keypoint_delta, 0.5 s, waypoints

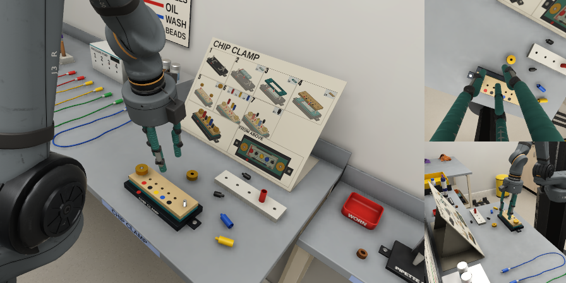R -69 418 524, 13 97 19, 89 -20 42, 46. Base. Camera 502, 6 57 82, 100 -10 0

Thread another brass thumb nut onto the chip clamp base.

R582523542507496424434519494 B500500500
